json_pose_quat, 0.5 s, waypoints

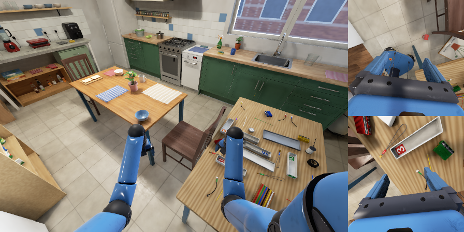R 488 -402 155, 5 -2 -100, -91 -41 -3, 94. L 552 75 196, 2 -1 -100, 22 -98 1, 94. Base. Camera 111 -16 898, 72 -14 -68, -19 -98 0
{"right": {"position": [0.488, -0.402, 0.155], "rotation": [0.005, -0.839, 0.544, -0.024], "gripper": 0.094}, "left": {"position": [0.552, 0.075, 0.196], "rotation": [0.005, 0.994, 0.109, 0.007], "gripper": 0.094}, "base": [0.000, 0.000, 0.000]}

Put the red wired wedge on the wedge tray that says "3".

{"right": {"position": [0.488, -0.402, 0.111], "rotation": [0.005, -0.839, 0.544, -0.023]}, "left": {"position": [0.552, 0.075, 0.152], "rotation": [0.005, 0.994, 0.110, 0.007]}}
